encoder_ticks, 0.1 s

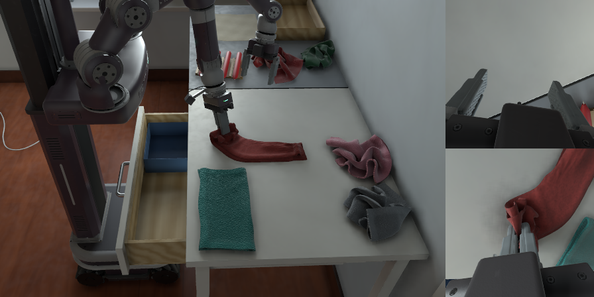R joints -26 38 17 117 -79 21 70, 394 -115 172, 20 -29 -94, 51 -78 35, 7. L joints -5 47 15 71 20 56 -132, 521 90 236, -15 -27 -95, -83 56 -3, 94. Torso joints 679. Base. Camera 320 -1126 1015, 5 74 -67, 100 -5 2
1757,2482,2244,3380,1146,2283,2845,7,1995,2584,2218,2858,2271,2683,543,94,679,0,0,2048

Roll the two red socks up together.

1800,2484,2175,3446,1235,2206,2702,6,1995,2584,2218,2858,2271,2683,543,94,679,0,0,2048
